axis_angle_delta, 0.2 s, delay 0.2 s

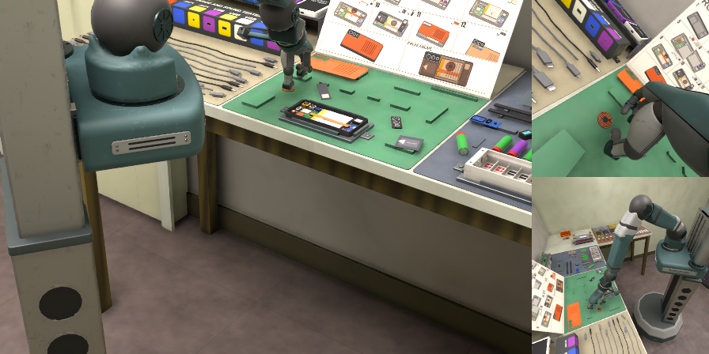R 463 419 14, 1 1 -100, 71 70 1, 18, tips 17 24 106, 17 70 108, 6 43 74. Base. Camera -100 -1131 767, 26 82 -51, 95 -30 0

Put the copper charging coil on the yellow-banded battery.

position: -1.2 1.1 -1.6; rotation: 0.00 0.01 1.00 1.5; gripper: 1.8; thumb: 0.0 0.0 0.0; index: 0.0 0.0 0.0; middle: 0.0 0.0 0.0
base: 0.0 0.0 0.0
